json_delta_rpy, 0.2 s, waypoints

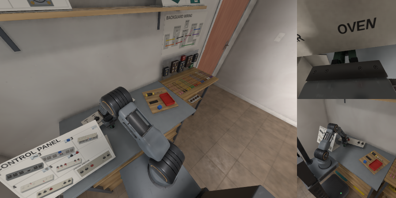R 530 144 19, 0 1 -100, 27 -96 0, 13. Base. Camera 8 122 750, 59 -39 -71, -54 -84 0

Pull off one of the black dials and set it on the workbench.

{"arm": {"position": {"x": -0.2, "y": 0.5, "z": -1.3}, "rotation": {"roll": 0.1, "pitch": 0.1, "yaw": -0.5}, "grip": 0.26}, "base": {"forward": 0.3, "left": 0.0, "turn_left": 0.0}}
